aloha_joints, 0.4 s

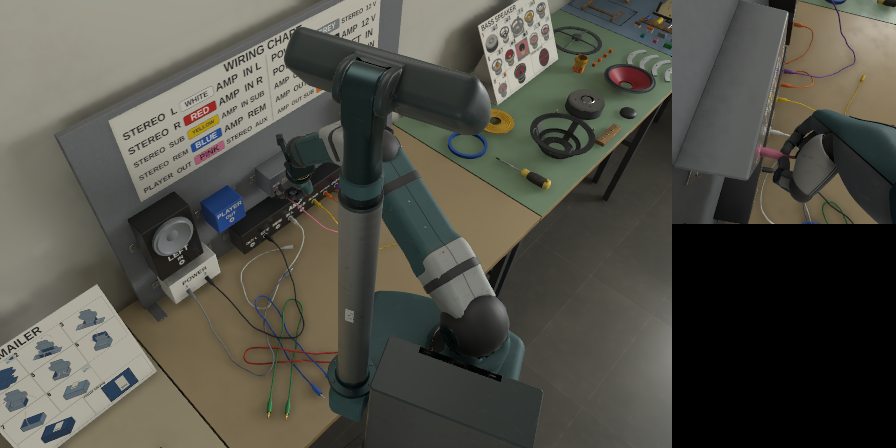R joints -55 59 74 34 107, 426 562 192, -26 62 -74, 57 -51 -64, 0, tips 15 39 106, 19 53 106, 7 44 63. Torso joints 803. Base. Camera -473 30 1326, 59 25 -77, 38 -93 0
[-0.954, 1.030, 1.295, 0.585, 1.870, 0.00, 0.015, 0.039, 0.106, 0.019, 0.053, 0.106, 0.007, 0.044, 0.063, 0.803, 0.000, 0.000, 0.000]

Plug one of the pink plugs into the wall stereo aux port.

[-0.955, 1.049, 1.243, 0.612, 1.867, 0.00, 0.021, 0.057, 0.093, 0.023, 0.035, 0.095, 0.007, 0.044, 0.063, 0.803, 0.000, 0.000, 0.000]
